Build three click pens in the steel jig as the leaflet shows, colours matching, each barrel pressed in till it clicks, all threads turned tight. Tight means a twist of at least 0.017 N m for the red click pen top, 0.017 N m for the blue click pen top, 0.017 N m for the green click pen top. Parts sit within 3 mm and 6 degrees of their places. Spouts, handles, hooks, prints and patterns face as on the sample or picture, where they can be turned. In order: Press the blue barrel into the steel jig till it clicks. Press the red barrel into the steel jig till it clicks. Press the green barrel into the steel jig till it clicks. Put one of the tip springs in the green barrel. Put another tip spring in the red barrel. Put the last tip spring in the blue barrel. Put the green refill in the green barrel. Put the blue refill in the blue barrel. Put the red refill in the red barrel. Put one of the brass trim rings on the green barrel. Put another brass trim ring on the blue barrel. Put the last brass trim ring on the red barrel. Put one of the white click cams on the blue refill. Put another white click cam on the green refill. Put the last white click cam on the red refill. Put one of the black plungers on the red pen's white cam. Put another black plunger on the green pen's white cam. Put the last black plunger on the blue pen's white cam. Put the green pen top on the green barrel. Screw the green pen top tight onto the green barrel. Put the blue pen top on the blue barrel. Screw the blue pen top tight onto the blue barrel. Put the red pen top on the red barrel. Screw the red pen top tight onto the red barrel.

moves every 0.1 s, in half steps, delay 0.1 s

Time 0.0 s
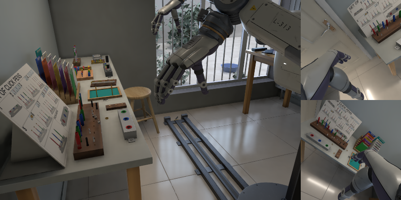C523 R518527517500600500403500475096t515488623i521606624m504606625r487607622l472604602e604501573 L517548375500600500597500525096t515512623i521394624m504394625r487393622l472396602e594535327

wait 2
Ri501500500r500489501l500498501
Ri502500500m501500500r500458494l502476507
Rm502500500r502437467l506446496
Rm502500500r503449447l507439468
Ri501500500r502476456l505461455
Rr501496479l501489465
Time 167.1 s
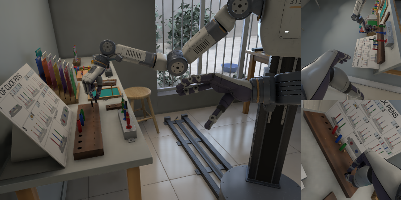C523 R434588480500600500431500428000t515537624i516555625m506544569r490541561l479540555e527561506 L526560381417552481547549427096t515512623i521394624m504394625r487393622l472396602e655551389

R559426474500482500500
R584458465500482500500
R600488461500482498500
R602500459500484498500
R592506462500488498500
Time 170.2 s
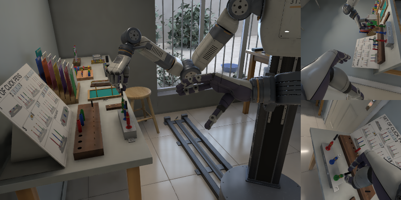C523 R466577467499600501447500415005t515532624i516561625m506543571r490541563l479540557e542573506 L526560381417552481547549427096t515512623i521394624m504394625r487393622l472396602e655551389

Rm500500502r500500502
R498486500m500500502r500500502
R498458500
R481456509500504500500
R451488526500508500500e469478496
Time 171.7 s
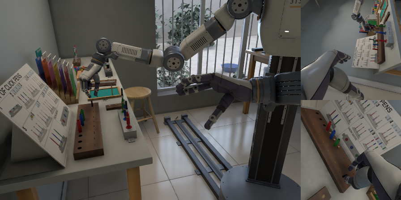C523 R428591487501600500429500430006t515532624i516562625m506543574r490540566l479539559e523555506 L526560381417552481547549427096t515512623i521394624m504394625r487393622l472396602e655551389

hold
hold
hold
R500520500
R500538500
R500542500
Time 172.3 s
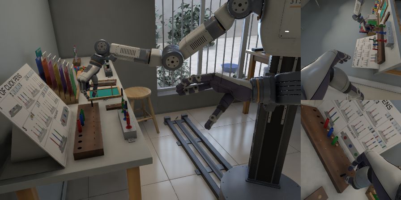C523 R427593487500600500429500430006t515532624i516562625m506543574r490540566l479539559e523555506 L526560381417552481547549427096t515512623i521394624m504394625r487393622l472396602e655551389

R500528500
R500514500
hold
R500500500
hold
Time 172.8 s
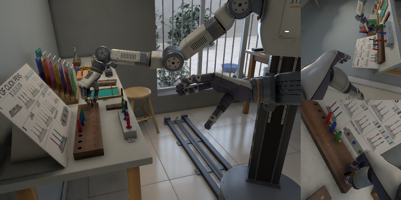C523 R427598487500600500429500430006t515532624i516562625m506543574r490540566l479539559e523556505 L526560381417552481547549427096t515512623i521394624m504394625r487393622l472396602e655551389

hold
Rt500505500i500496500
hold
Rt500505500i500496500
Rt500503499
Rt500504499i500496499m500500498r500500498l500500499
Rt500502499i500498499m500500499r499500500l501500500
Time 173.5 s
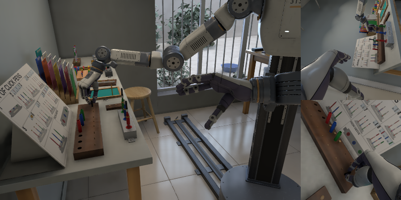C523 R427598487500600500429500430000t515537624i516558625m506543574r490540566l479539559e523556505 L526560381417552481547549427096t515512623i521394624m504394625r487393622l472396602e655551389

Rt500503499i500497499m500500498r500500498l500500499
Rm500500497r500500498l500500498
R500488500r500500497
R500470500m500500497l501501498
R500440500502498500500m500500498r500501498l501501498
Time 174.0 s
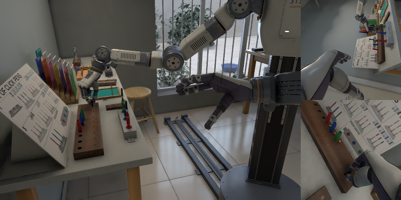C523 R427597487500600500429500430000t515538624i516557625m506544571r490540563l478539557e523556505 L526560381417552481547549427096t515512623i521394624m504394625r487393622l472396602e655551389

R500416500500496500500m500500498
R509402493500492500500
R525402479500490500500
R547426460500488500500
R569460441500488498500
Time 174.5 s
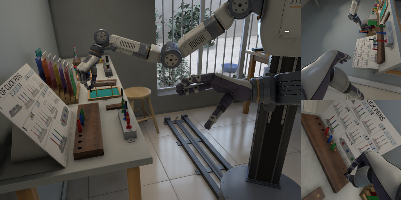C523 R429578485499600500432500427000t515538624i516557625m507544568r490541561l479540555e521553507 L526560381417552481547549427096t515512623i521394624m504394625r487393622l472396602e655551389

R582488429500488498500
R585498425500488498500e541554477
R587502422500488498500
R589502422500488498500
R585502425500488498500
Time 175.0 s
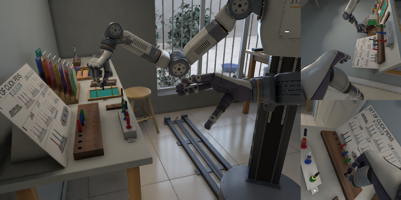C523 R449572469499600501440500420000t515538624i516557625m507544568r490541561l479540555e530564504 L526560381417552481547549427096t515512623i521394624m504394625r487393622l472396602e655551389

R584502429498490498500
R574504436498492498500
R562508448
R540508465
R518504484
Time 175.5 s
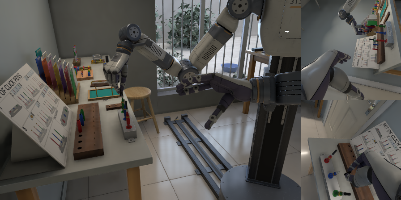C523 R468573452500600500446500416000t515538624i516557625m507544568r490541561l479540555e539572500 L526560381417552481547549427096t515512623i521394624m504394625r487393622l472396602e655551389

hold
hold
R501506504492500503500
R501510508487500508500
R503514506489500505500
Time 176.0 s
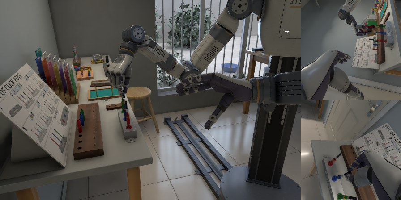C523 R470574450499600497446497416000t515538624i516557625m507544568r490541561l479540555e543575499 L526560381417552481547549427096t515512623i521394624m504394625r487393622l472396602e655551389

R500512502494500503500
R500516500
R500518500
R500512500
hold
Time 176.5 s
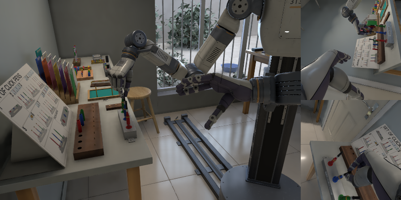C523 R471578451497600493446492416000t515538624i516557625m507544568r490541561l479540555e546577500 L526560380417552481547549427096t515512623i521394624m504394625r487393622l472396602e655551389

hold
hold
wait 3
Rt501502500
Rt500501500i500499500
Rt500499500i500501500
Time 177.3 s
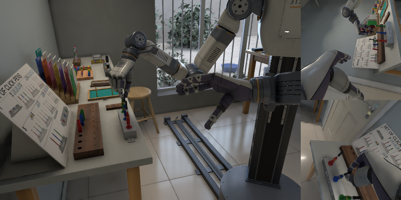C523 R471578451497600493446493416000t515538624i516557625m507544568r490541561l479540555e546577500 L526560381417552481547549427096t515512623i521394624m504394625r487393622l472396602e655551389

Rt500497500i500503500
Rt500496500i500504500
hold
Rt500497500m500500502r500500502l500500502
Ri499502500m500499503r500499503
R500496500t500498500m500500505
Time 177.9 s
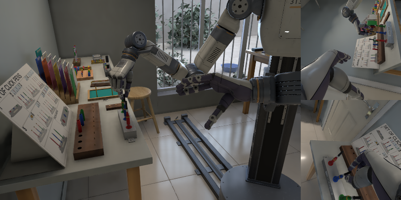C523 R471578451497600493446493416004t515533624i516561625m507544569r490541562l479540556e546577500 L526560381417552481547549427096t515512623i521394624m504394625r487393622l472396602e655551389

R500480500m500500502r500500502l500500502
R500462500m500500502r500500502
R500456500m500500502e479486491
R500460500l500499501
R500476500
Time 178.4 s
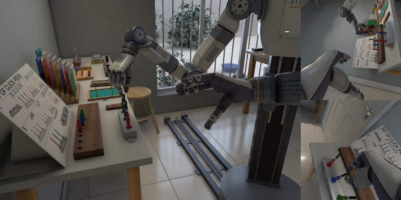C523 R471571451497600493446492416006t515532624i515562625m507543574r490540566l479540559e542574498 L526560381417552481547549427096t515512623i521394624m504394625r487393622l472396602e655551389

hold
hold
hold
Rt500495502i500507502m499500504
Rt500482503i499521503m499504521
Rt500468501i505533501m498527543
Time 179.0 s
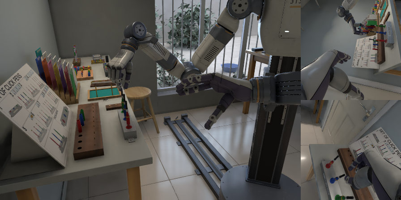C523 R471569451497600493446493416011t515529625i515566626m506543577r490540566l478539559e541574498 L526560381417552481547549427096t515512623i521394624m504394625r487393622l472396602e655551389

Rt500463498i507533498m498549545
Rt500472496i507523496m499557527
Ri505512497m502536507
Rm502519500
Rm502507500
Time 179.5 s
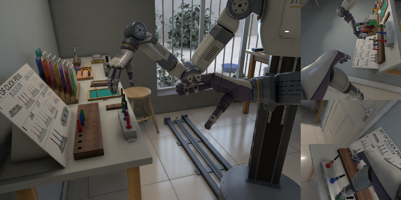C523 R471569451497600493446493416096t515489623i522604625m504599625r490540566l478539559e541574498 L526560381417552481547549427096t515512623i521394624m504394625r487393622l472396602e655551389

R496500501500502500500t500505501i500492501m501492500
R482506500500510500500t500512501i500488501m500488500
R466512500502518500500t500515501i500486501m500489500
R458516501502524500500t500513500i500488500m500488500
R456518502502526500500t500512500i500488500m500488500
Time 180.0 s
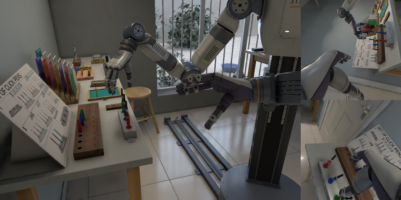C523 R467570451497600494441493419080t515499624i524594625m506594625r490540566l478539559e541573498 L526560381417552481547549427096t515512623i521394624m504394625r487393622l472396602e655551389

R456518502502532500500t500513500i500489500m500488500
R458516501502536500500t500513500i500489500m500488500
R458516501502538500500t500511500i500488500m500488500
R460516501502538498500t500510500i500488500m500488500
R460516501502538498500t500509500i500494500m500495500
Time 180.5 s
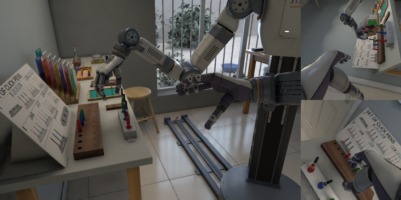C523 R456575451496600496421495439043t515517624i524576626m506575625r490540566l478539559e539573494 L526560381417552481547549427096t515512623i521394624m504394625r487393622l472396602e655551389

R462514501502540500500t500508500i500494500m500495500
R462514501502540500500t500501499i500497499m500497499
R462514501502538500500t501505499i500494499m500494499r500500498l501500499
R460514501500538498500t500501500i500499500m500499500r499500500l501500500
R460516501500538498500t501507499i500497499m500498499r500500499l500500499
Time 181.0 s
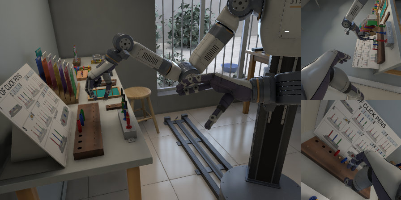C523 R446579452497600499404497472022t515527624i524565625m506565625r490540565l479539559e536570486 L526560381417552481547549427096t515512623i521394624m504394625r487393622l472396602e655551389

R460516501502538498500t500500501i500501501m500501501r500500501l500500501
R458516501502538498500t500502500i500499500m500498500
R456516502502536500500t499497501i500502501m500501501
R456518502500534500500i500501500
R460518501500526500500
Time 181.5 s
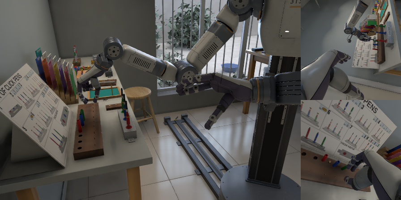C523 R435583452499600500400499504021t515529624i524565625m506565625r490540566l479539559e531565478 L526560381417552481547549427096t515512623i521394624m504394625r487393622l472396602e655551389

R464516503500518500500
R470516502500512500500
R474514501500508500500
R484510500
R494504501500502500500
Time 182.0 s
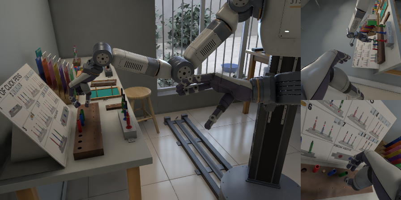C523 R427587452500600500402500517023t515528625i524566625m506566626r490540566l479539560e526560475 L526560381417552481547549427096t515512623i521394624m504394625r487393622l472396602e655551389

R500500500
hold
hold
R500518500
R500534500
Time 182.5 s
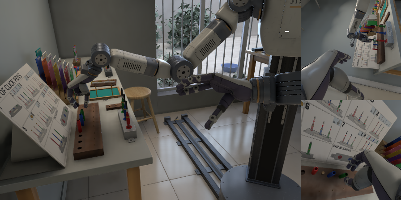C523 R426587452500600500402500518023t515528625i524566625m506566626r490540566l479539560e527561475 L526560381417552481547549427096t515512623i521394624m504394625r487393622l472396602e655551389

R502536500
R500524500
R500514500
hold
hold
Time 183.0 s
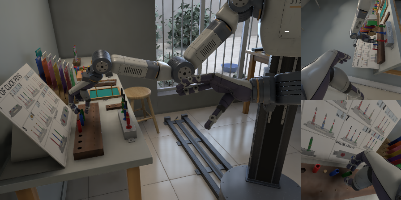C523 R426594452500600500402500518023t515528625i524566625m506566626r490540566l479539560e528562475 L526560381417552481547549427096t515512623i521394624m504394625r487393622l472396602e655551389

hold
Rt500506500i500495500m500495500
hold
Rt500506500i500495500m500494500
Rt500505500i500495500m500494500
Rt500505500i500495500m500494500
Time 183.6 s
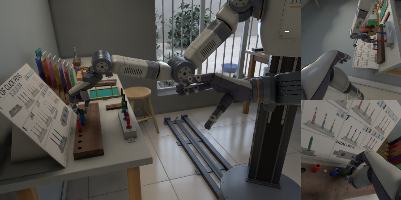C523 R427594452500600500402500518010t515534625i524560626m506559626r490540566l479539560e528562475 L526560381417552481547549427096t515512623i521394624m504394625r487393622l472396602e655551389

Rt500505500i500494500m500494500
Rt500500499i500494500m500499500
Rt500500499i500494500m500500499
Rt500507498i499499499m500496498
Rt500509498m500495498r500500498l500500498
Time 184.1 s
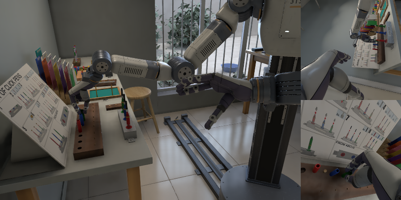C523 R427594452500600500402500518005t515535625i524553626m506557626r490540566l479539560e528562475 L526560381417552481547549427096t515512623i521394624m504394625r487393622l472396602e655551389

R500490500500498500500r500500497
R500472500500494500500t500507498i500499499l500500497
R500446500500482500500t500506499i500497499r500500497
R500424500500464500500r500501498l500501498
R500410502500446500500
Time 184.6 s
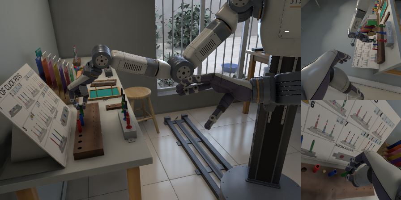C523 R427584452500600500400500505004t515536625i524555625m506557626r490540562l478540556e526560477 L526560380417552481547549427096t515512623i521394624m504394625r487393622l472396602e655551389

R500410502500436500500
R506416503500432500500
R519426508500432500500
R538444513500432500500
R555466519500432498500
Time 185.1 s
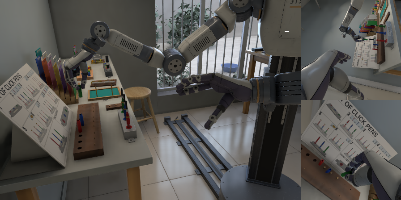C523 R430565454499600501413500450004t515537625i524555625m506557626r490541561l478540555e520555486 L526560381417552481547549427096t515512623i521394624m504394625r487393622l472396602e655551389

R566484524500432498500
R570494525500430498500
R574500527500430498500
R576502529500432498500
R582504530500434498500e517512552
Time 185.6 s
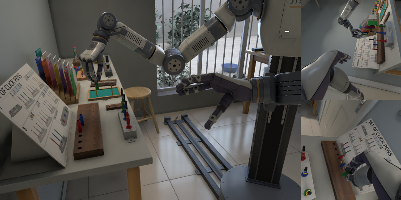C523 R448562460499600501456500410004t515537625i524555625m506557626r490541561l478540555e523558495 L526560381417552481547549427096t515512623i521394624m504394625r487393622l472396602e655551389

R587504531500440498500e520508576
R580504530500452498500e523506582
R568506528499470496500e525506569
R547506518499486496500e520506546
R523506507
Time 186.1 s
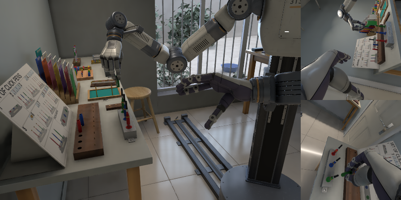C523 R465563466499600500490500401004t515537625i524555625m506557626r490541561l478540555e527559510 L526560381417552481547549427096t515512623i521394624m504394625r487393622l472396602e655551389

hold
R500502500
hold
R500500502500500500500
R502502502503500506500e505500511
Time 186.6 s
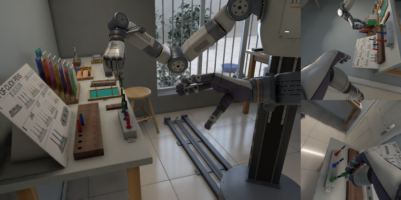C523 R466563467500600500491500400004t515537625i524555625m506557626r490541561l478540555e529560512 L526560381417552481547549427096t515512623i521394624m504394625r487393622l472396602e655551389

R504506501505500511500e511502521
R504512501e513502525
R502518500e511500523
R500526500e511498525
R500536500e514500528
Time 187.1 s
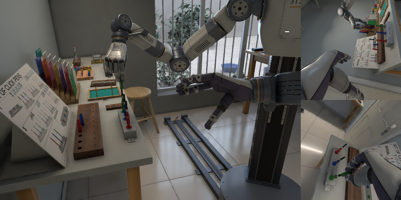C523 R467567467495600502491502400004t515537625i524555625m506557626r490541561l478540555e531560518 L526560381417552481547549427096t515512623i521394624m504394625r487393622l472396602e655551389

R500542500e517506522
R500544500
R500536500
R500528500
R500516500
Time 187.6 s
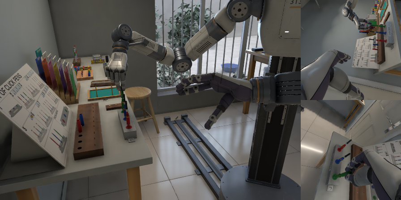C523 R467575467495600502491502400004t515537625i524555625m506557626r490541561l478540555e534561520 L526560381417552481547549427096t515512623i521394624m504394625r487393622l472396602e655551389

hold
hold
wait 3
R500502500
R500506500500494502500
R500508500500464500500
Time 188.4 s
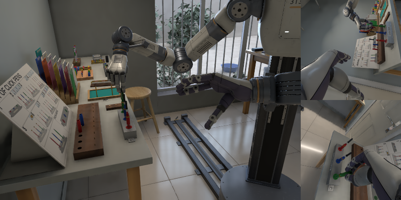C523 R467577467494600502492502400004t515537625i524555625m506557626r490541561l478540555e535562520 L526560381417552481547549427096t515512623i521394624m504394625r487393622l472396602e655551389

R498504500500430500500
R496502501500410500500e440430508
R496502501500406500500e434406517
R498502500500406500500e431390515
R498500500500412500500e436388502
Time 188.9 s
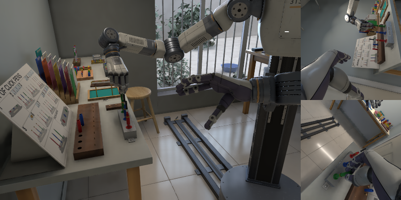C523 R466578467494600499559502419004t515537625i524555625m506557626r490541561l478540555e521544523 L526560381417552481547549427096t515512623i521394624m504394625r487393622l472396602e655551389

R498504502500442500500
R498506502e483470496
R502506500t500507498i499499500r500500499e498498500
Re500500502
R500504500
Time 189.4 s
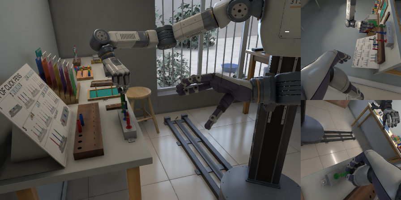C523 R466579467495600497578502437004t515537625i524555626m506557626r490541561l478540555e516534522 L526560381417552481547549427096t515512623i521394624m504394625r487393622l472396602e655551389

hold
hold
R500502500500522500500t500503499m500498499
R500502500500548500500t499500500i500499500m500499500
R502504500500578500500t500499500i500502500m500501500
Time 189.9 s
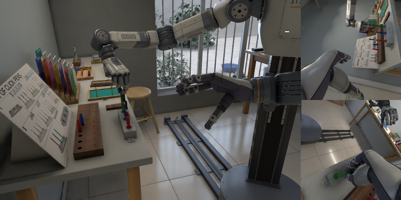C523 R466579467494600498568502426005t515536625i524555626m506557626r490541561l478540555e518537524 L526560380417552481547549427096t515512623i521394624m504394625r487393622l472396602e655551389

R502504500500598500500t500499500m500501500
R502502500498610500500
R500500500498614500500
R502500500498614500500
R502500498500614500500
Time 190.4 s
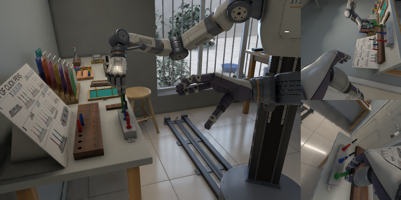C523 R467580467495600503482502402008t515535625i524557626m506559626r490541561l478540555e535552534 L526560381417552481547549427096t515512623i521394624m504394625r487393622l472396602e655551389

R501500496500612500500
R499500496500612502500
R499500496500612502500
R499500496500612500500
R498500496500614500500
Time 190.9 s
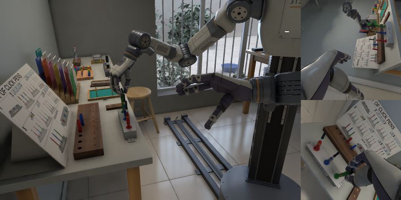C523 R467580467499600506409502459008t515534625i524557626m506559626r490541561l478540555e541561531 L526560381417552481547549427096t515512623i521394624m504394625r487393622l472396602e655551389

R498500498500614500500
R498500498500614500500m500499499
R498500498502608500500
R498500498502582500500
R498498500502554498500
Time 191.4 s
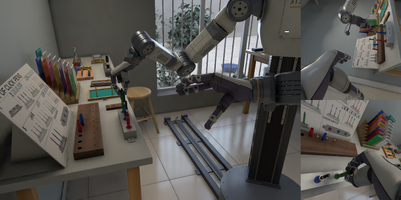C523 R467579466503600504411501546008t515534625i524557626m506559626r490541561l478540555e535566512 L526560380417552481547549427096t515512623i521394624m504394625r487393622l472396602e655551389

R496498502502536500500e508530424
R496498502502532500500e541558368
R502504498500530498500t500501500e551554348
R505504495501530496500e537528376
R502502498502532498500m500500501e520506407
